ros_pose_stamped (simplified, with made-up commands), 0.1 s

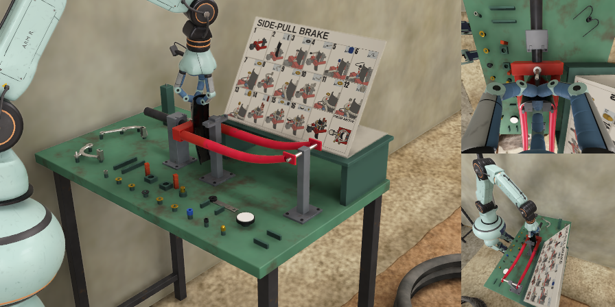R 437 -223 202, 3 12 -99, 72 -69 -6, 1, tips 0 -9 132, 6 2 132, -10 5 133. Base. Camera -912 -1121 826, 78 46 -43, 50 -87 -3
pose: {position: {x: 0.4370, y: -0.2234, z: 0.2020}, orientation: {x: -0.920, y: -0.388, z: -0.037, w: 0.048}}
gripper: {position: 0.0013}
thumb: {thumb_x: 0.0000, thumb_y: -0.0087, thumb_z: 0.1317}
index: {index_x: 0.0063, index_y: 0.0020, index_z: 0.1316}
middle: {middle_x: -0.0096, middle_y: 0.0046, middle_z: 0.1328}
base: {forward: 0.0000, left: 0.0000, turn_left: 0.000}

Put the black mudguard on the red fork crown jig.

pose: {position: {x: 0.4370, y: -0.2235, z: 0.1950}, orientation: {x: -0.920, y: -0.388, z: -0.038, w: 0.047}}
gripper: {position: 0.0000}
thumb: {thumb_x: -0.0010, thumb_y: -0.0027, thumb_z: 0.1276}
index: {index_x: -0.0026, index_y: 0.0060, index_z: 0.1286}
middle: {middle_x: 0.0047, middle_y: -0.0074, middle_z: 0.1172}
